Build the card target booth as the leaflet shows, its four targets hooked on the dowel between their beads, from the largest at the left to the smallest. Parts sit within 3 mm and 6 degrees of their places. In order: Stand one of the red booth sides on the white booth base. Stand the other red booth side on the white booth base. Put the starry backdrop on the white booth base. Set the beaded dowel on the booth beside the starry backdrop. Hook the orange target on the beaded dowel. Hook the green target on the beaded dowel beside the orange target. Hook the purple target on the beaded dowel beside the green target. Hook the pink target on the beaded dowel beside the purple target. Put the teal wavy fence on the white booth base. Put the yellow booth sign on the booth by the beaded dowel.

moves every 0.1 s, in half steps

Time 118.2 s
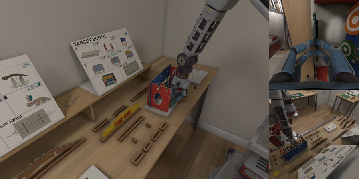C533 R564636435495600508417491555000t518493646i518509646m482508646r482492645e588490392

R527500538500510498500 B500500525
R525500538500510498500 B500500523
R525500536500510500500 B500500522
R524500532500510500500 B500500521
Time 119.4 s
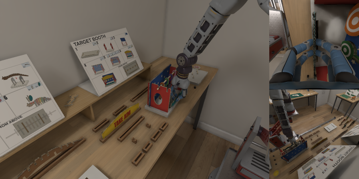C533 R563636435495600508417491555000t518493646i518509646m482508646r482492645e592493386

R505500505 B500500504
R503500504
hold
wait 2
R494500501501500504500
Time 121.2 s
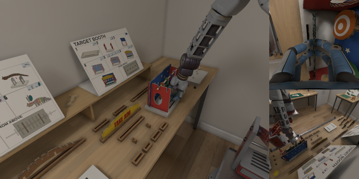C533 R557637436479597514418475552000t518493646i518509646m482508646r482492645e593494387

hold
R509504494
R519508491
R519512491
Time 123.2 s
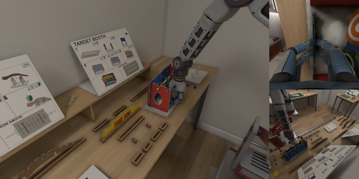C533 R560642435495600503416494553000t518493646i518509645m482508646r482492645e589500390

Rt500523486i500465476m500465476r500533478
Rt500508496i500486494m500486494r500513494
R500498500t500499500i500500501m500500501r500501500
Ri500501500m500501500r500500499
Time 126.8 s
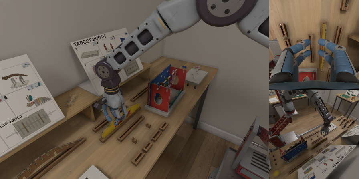C533 R478620376500600500420500560020t518482647i518518646m482518646r482482646e550504346

hold
hold
hold
R503504518
R506510535
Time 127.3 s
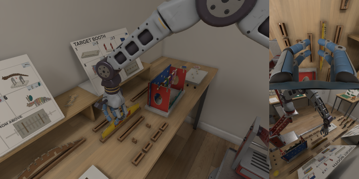C533 R479621378500600500420500560020t518482647i518518646m482518646r482482646e551505347

R511516561
R512518577
R513520585
R512522577
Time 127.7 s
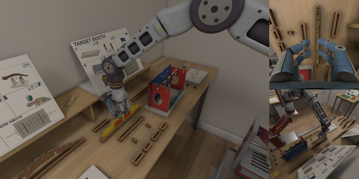C533 R481624393500600500420500560020t518482647i518518646m482518646r482482646e551510355

R511524559
R508528543
R504536524
R500544510t500502500i500499500m500499500r500501500
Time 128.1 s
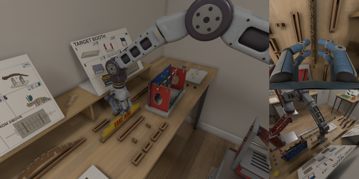C533 R482631400500600500420500560020t518482647i518518646m482518646r482482646e551516360

R500546500t500505500i500496500m500496500r500505500
R500538500
R500522500t500505500i500496500m500496500r500505500
Rt500505500i500496500m500496500r500505500
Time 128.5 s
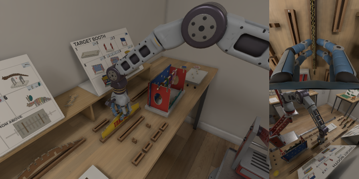C533 R482637400500600500420500560010t518488647i518514646m482514646r482487646e550521361

Rt500505500i500496500m500496500r500505500
Rt500505500i500496500m500495500r500505500
R500500500t500501500i500496500m500495500r500505500
Rt500501500i500499500m500499500r500501500
Rt500514493i500482491m500481491r500519490
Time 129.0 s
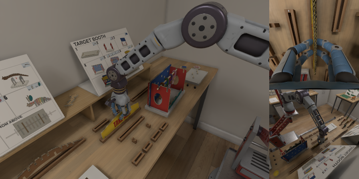C533 R482637400500600500420500560004t518491647i518511647m482511647r482491647e550521361

R500490500t500526484i500466478m500465477r500535476
R500470500t500533476i500456466m500456465r500544464
R503442504t500532478i500457467
R510422508t500531478r500541466
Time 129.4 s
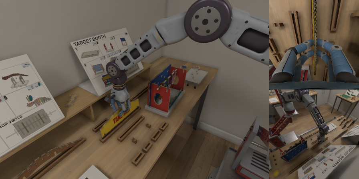C533 R483630401500600500420500560000t518494645i518510645m482509646r482494645e551517361

R524412518500498500500t500530479m500457467r500541467
R536410528500496500500
R545410536500496500500
R550410540500496498500
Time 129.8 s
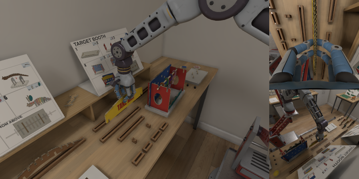C533 R490612406499600500419499558000t518494645i518510645m482509646r482494645e558504361

R556412541500496498500
R558414540500496498500
R564416539500496500500
R568424538500496500500
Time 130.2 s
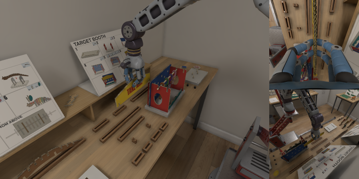C533 R502595414499600500417499556000t518494645i518510645m482509646r482494645e568491363

R580434536
R591450532500498498500
R601468528
R606488523
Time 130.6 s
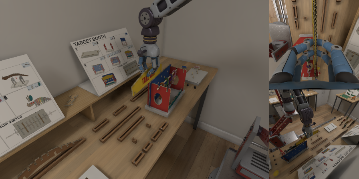C533 R521586421500600500416500555000t518494645i518510645m482509646r482494645e581480363

R609502521
R609508519
R607512519
R603514518
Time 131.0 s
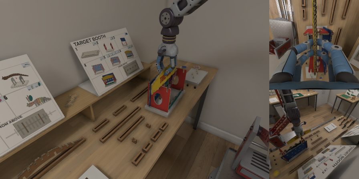C533 R543587424500600500416500555000t518494645i518510645m482509646r482494645e592473364

R588514516
R567512512
R542508507
hold
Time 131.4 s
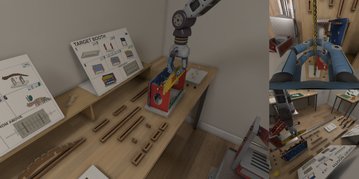C533 R555590426500600500416500555000t518494645i518510645m482509646r482494645e599470365

hold
R498500500
hold
hold
R508500519500500502500
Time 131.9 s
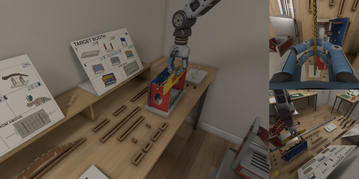C533 R555590426500600500416500555000t518494645i518510645m482509646r482494645e599470365

R515500540503498504500
R525498560503498506500
R526500566503500506500
R523502561503500506500
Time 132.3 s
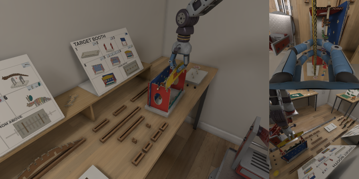C533 R560589438497600502416496554000t518494645i518510645m482509646r482494645e602472370

R516508544
R510516523
R504524509502500502500
R502528502
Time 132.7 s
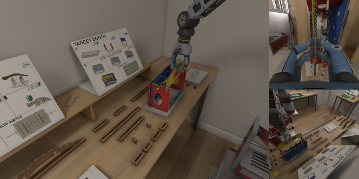C533 R562593443495600503416494554000t518494645i518510645m482509646r482494645e602475374

R502528500
R500528500
R500530500
R500532500
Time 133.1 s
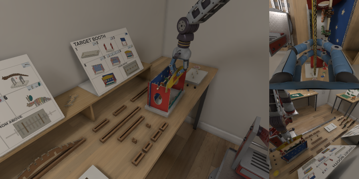C533 R562599443495600503416494554000t518494645i518510645m482509646r482494645e601477376

R500532500
R500522500
hold
hold
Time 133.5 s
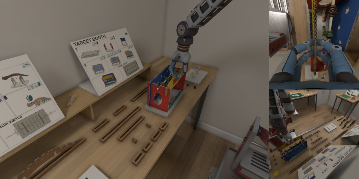C533 R562602443495600503416494554000t518494645i518510645m482509646r482494645e600479377

hold
R500502500
R500504500
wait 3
Rt500516491i500475486m500475486r500524486
R500500500t500499500i500499500m500499500r500501500
Ri500500501m500501500r500499500
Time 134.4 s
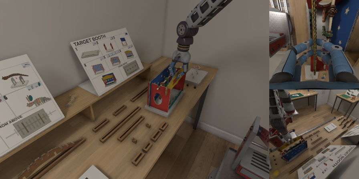C533 R562602443495600503416494554003t518492646i518511646m482510646r482492646e600479377

Ri500501500
Rt500500499
R500498500t500501499i500499499
R500478500t500498499i500502499m500502499r500498499
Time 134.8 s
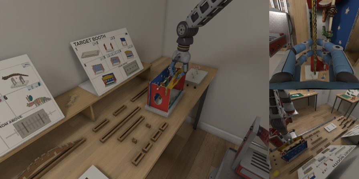C533 R562602443495600503416494554005t518491646i518512646m482512646r482491646e600479377

R500452500t500492500i500507500m500507500r500492500
R511424494t500486501i500513500m500512500r500486500
R522412486t500486501i500513501m500513501r500485501
R527420483t500488501i500512501m500512501r500487501
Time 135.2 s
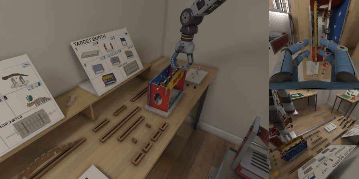C533 R565587441495600504416494554031t518477646i518524646m482523646r482477646e604472371

R522444486i500507500m500506500
R513472492i500503500m500503500
R505490495i500499500
Ri500499500
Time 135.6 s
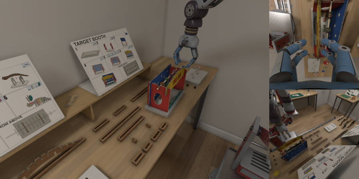C533 R567582439495600503416494554040t518472647i518528646m482528646r482472647e608468367

hold
hold
hold
hold
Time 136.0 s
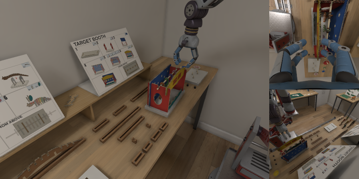C533 R567582439495600503416494554040t518472647i518528646m482528646r482472647e608468367

hold
hold
hold
hold
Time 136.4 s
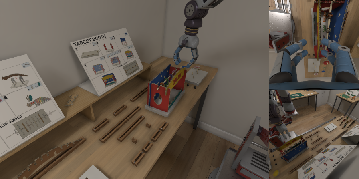C533 R567582439495600503416494554040t518472647i518528646m482528646r482472647e608468367

done
